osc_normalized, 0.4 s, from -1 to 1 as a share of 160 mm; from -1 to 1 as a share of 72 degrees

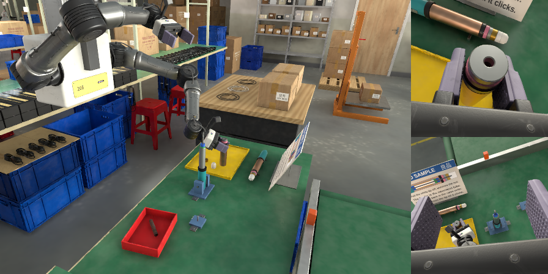R 518 37 1361, 89 -17 -42, -19 -98 0, 94. L 666 190 879, 88 22 -42, 24 -97 0, 32. Base. Camera 1030 -935 1496, -34 83 -44, 92 40 3

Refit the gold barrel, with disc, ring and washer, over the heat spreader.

[0.000, 0.000, 0.000, 0.000, 0.000, 0.000, -1.00, 0.004, -0.001, 0.175, 0.000, 0.000, 0.000, 0.44, 0.000, 0.000, 0.000]
